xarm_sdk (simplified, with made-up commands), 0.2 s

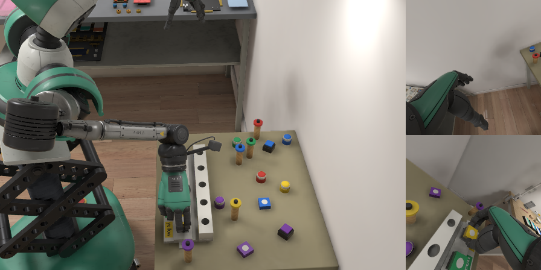R 276 -542 51, 0 -1 -100, -36 -93 1, 25, tips 14 25 125, 24 65 125, 7 65 126, -11 43 56, -22 42 51. L 513 -16 287, 0 0 -100, -100 0 0, 96, tips 15 12 123, 21 -106 124, 4 -106 125, -13 -107 122, -28 -104 102. Base. Camera 27 -1178 960, 32 67 -67, 91 -42 1
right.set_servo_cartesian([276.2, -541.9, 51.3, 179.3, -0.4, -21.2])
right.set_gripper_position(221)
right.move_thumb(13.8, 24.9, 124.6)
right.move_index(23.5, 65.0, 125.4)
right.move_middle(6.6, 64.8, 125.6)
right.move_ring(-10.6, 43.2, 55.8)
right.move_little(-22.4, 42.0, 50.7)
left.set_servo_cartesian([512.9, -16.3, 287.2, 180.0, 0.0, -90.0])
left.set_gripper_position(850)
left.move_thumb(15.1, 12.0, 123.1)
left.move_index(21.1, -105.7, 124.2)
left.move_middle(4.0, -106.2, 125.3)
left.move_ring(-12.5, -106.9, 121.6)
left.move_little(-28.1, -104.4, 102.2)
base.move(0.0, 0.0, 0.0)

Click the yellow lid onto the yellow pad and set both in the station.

right.set_servo_cartesian([276.8, -541.0, 44.0, 179.5, -0.4, -21.2])
right.set_gripper_position(86)
right.move_thumb(16.6, 46.9, 118.2)
right.move_index(22.4, 56.3, 123.0)
right.move_middle(6.0, 54.0, 121.6)
right.move_ring(-10.8, 43.5, 55.6)
right.move_little(-21.4, 41.4, 51.4)
left.set_servo_cartesian([513.0, -16.4, 287.1, 180.0, 0.0, -90.0])
base.move(0.1, 0.0, 0.0)
